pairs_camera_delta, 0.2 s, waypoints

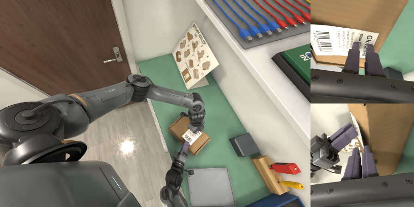R 190 248 782, 45 -69 57, -20 54 82, 9. L 262 174 815, 25 57 78, 74 -63 22, 16. Base. Camera 909, 0 -39 -92

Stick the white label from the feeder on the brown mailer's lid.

R: position x=-3 y=+6 z=-2 rotation rx=+0.0 ry=+0.1 rz=+0.0 grip=+1 | L: position x=-3 y=+7 z=+9 rotation rx=-0.1 ry=-0.1 rz=+0.0 grip=-1 | base forward=+0 left=+0 turn_left=+0.0
